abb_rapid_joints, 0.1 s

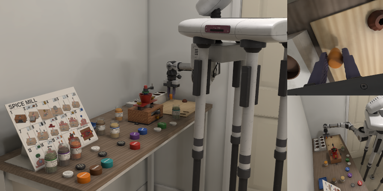R joints 64 88 -93 72 -91 86 -100, 790 -297 50, 1 0 -100, -95 -30 -1, 27. Torso joints 690. Base. Camera -942 1361 620, 76 -61 -23, -63 -78 0
MoveAbsJ [64.5,88.0,-93.0,71.9,-91.0,85.8,-100.2], vmax, fine, tool0;
g_MoveTo 27.2;
Set_torso [689.8];
Set_base [0.0,0.0,0.0];

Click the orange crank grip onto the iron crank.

MoveAbsJ [66.3,90.9,-91.0,78.3,-88.7,88.6,-100.3], vmax, fine, tool0;
g_MoveTo 0.0;
